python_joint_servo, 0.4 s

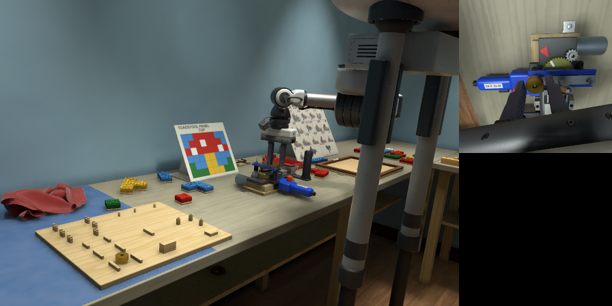R joints 82 89 -90 137 -90 91 -50, 561 -77 110, -1 0 -100, 96 26 -1, 31. Torso joints 614. Base. Camera -254 925 397, 71 -68 -20, -68 -73 7
arm.servo_j([1.428, 1.556, -1.567, 2.386, -1.573, 1.589, -0.879])
arm.gripper.move(0.031)
torso.move(0.614)
base.move(0.000, 0.000, 0.000)

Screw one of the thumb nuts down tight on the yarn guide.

arm.servo_j([1.431, 1.569, -1.571, 2.389, -1.570, 1.572, -1.805])
